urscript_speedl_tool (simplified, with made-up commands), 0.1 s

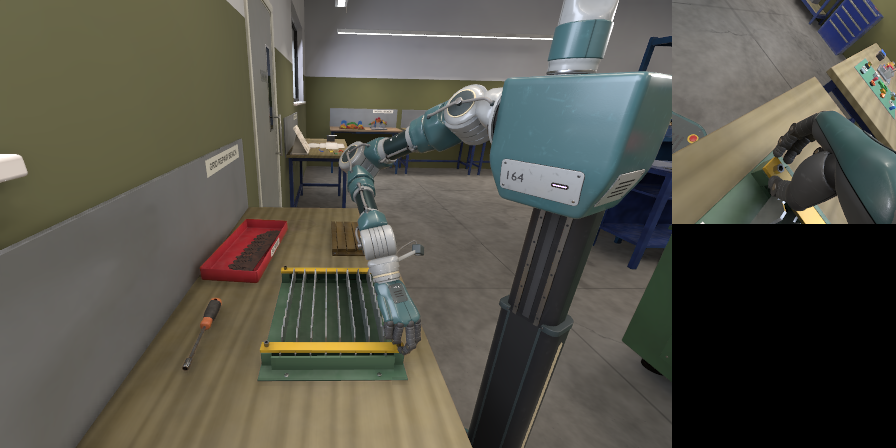R 151 494 534, -2 100 1, 40 2 -92, 21, tips 15 29 124, 24 65 125, 6 65 125, -10 41 65, -21 39 60. Base. Camera 553, 1 38 93, 100 -2 0

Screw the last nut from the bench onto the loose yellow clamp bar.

speedl(in_tool([0.010, -0.002, 0.000, 0.04, 0.05, -1.75]), a=5)
rq_move(198)
set_thumb([0.000, 0.000, 0.000])
set_index([0.000, 0.000, 0.000])
set_middle([0.000, 0.000, 0.000])
set_ring([0.000, 0.000, 0.000])
set_little([0.000, 0.000, 0.000])
set_base([0.000, 0.000, 0.00])
